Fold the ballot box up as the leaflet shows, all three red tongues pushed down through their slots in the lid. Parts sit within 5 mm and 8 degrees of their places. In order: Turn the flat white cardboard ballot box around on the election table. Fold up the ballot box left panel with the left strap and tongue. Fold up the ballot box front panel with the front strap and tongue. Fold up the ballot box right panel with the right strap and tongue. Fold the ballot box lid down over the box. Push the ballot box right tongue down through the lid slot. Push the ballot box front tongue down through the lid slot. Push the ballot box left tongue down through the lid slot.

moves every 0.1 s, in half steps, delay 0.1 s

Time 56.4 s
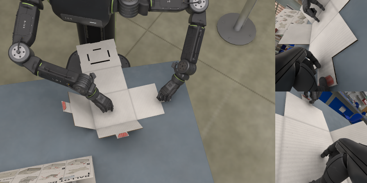C563 R486864414501600499591499458041t511503605i511575607m505537561r492534555l482533549e395811450 L558867428502597476583512554013t514477588i514440593m505463562r492466556l482467550e587789511

Lt502503504
Li500502499
L494494490502500502500t502511504i500495499
L487468477504498500500t501517504i499490499
L484452453506496504500t500518504
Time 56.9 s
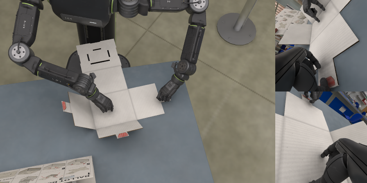C563 R486864414501600499591499458041t511503605i511575607m505537561r492534555l482533549e395811450 L558866428502597477583511555017t515481590i514439592m505463562r492466556l482467550e587789511

L487448423506492512500t500513500
L488468403505490520500t499502499
L488498399503490524500t499496498
L487526417501492522500t499494498
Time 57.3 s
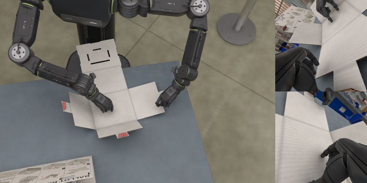C563 R486864414501600499591499458041t512502605i511575607m505537561r492534555l482533549e395811450 L555859414494598480579517559034t514494592i513432591m505463562r492466556l482467550e587788499

L488544449499494518500t499495499
L483542473
L470530487498496506500
L464502491500498500500
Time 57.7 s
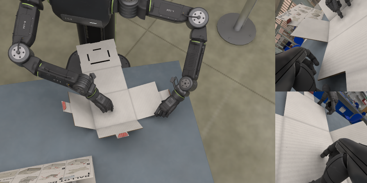C563 R486864414501600499591499458041t512502605i512575607m505537561r492534555l482533549e395811450 L552866407486597480576523561029t513489591i513432591m505463562r492466556l482467550e586790489

L468468493502500496500
L472438493504502492500
L468416491506504490500
L458408488509504486500
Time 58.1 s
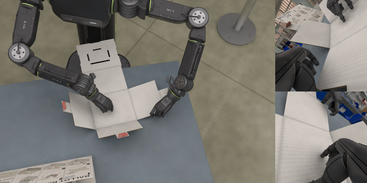C563 R486864414501600499591499458041t512502605i512575607m505537561r492534555l482533549e395811450 L547858406489598482577520561029t513489591i513432591m505463562r492466556l482467550e586789491

L447408484509506486500
L433416481509506486500
L421426479506506488500
L409438476504506490500
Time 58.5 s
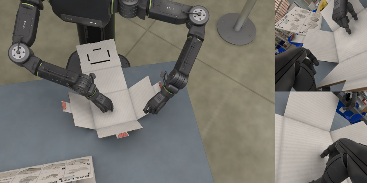C563 R486864414501600499591499458041t512502605i512575607m505537561r492534555l482533549e395811450 L537843403496599487580511559029t513490591i513432591m505463562r492466556l482467550e585788487

L401452474500506494500
L395466472498506498500e479488429
Re504510504 L391480472498506500500e471484423
L395494474498506500500
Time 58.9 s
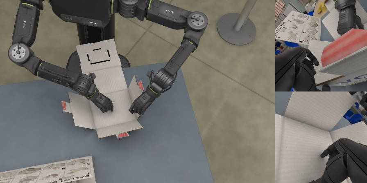C563 R486864414501600499591499458041t512502605i512575607m505537561r492534555l482533549e395811450 L520836399499599487582509556029t513490591i513432591m505463562r492466556l482467550e582786476

L407506476
L433510483500502500500
L460508490
hold
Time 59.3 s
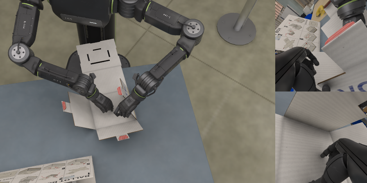C563 R486864413501600499591499458041t512502605i512575607m505537561r492534555l482533549e395811450 L508837395499599487583508555030t512490591i513432591m505463562r492466556l482467550e577785466

L494502498t501499499
hold
Lt502498498
L500496500
L510466502t502497498
L524436509500502500500t501499499i500503500
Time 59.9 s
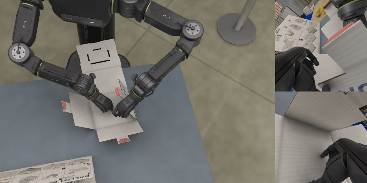C563 R486864413501600499591499458041t512502605i512575607m505537561r492534555l482533549e395811450 L507837395499599486583509554030t512490591i513432591m505463562r492466556l482467550e577784466

L545428534506514498500t500501500i501508500
R496520502t501494500 L562442562512526498500t500498500i500502500
R496484502t501493500i501509499m500500501 L565460587516538499500t500489498i501507498m500500498r500500498l500500499
R492444506504502502500t501490499i501510498 L556480596518542499500t500495500i500504500m500500501r500499500l501500500
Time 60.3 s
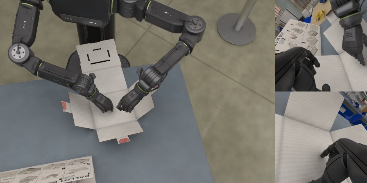C563 R486863413501600500591499458042t512502605i512577607m505537561r492534555l482533549e395810450 L514827402498599490588506548025t513488590i514437591m505463562r492466556l482467550e582784476

R477410523508504494500t500491498i500507498m500500501r500500501l500500501 L522514597516538499500t500498501i500504501m500500501r500500501
R456400546516506489500t500499500i500500499e434460503 L486546594514530497500t501500501i500502501m500500501r500500501
R435424570527508481500t500502500i500498500e411480519 L457574586512524498500t501498500
R421448581533510477500 L445588578510520498500t501496500
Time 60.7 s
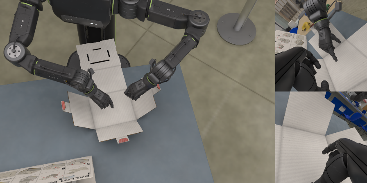C563 R483853416502600504590500456055t513493604i513585605m505537562r492534555l482533550e390806449 L519828415498600498595503531018t513483591i514441591m505464563r492466556l483467550e584785482

R414468589537510475500 L441592572508518498500t500493498i501507498m500500499r500500499l500500499
R412476593539510475500 L441592572508516498500t500499500i500501500m500500499r500500499l499500500
R414482595541510476500 L445592578506512500500t500497499i500503499
R414488597541510476500 L451590582504510500500t500501501i499497501m500500501r500500501
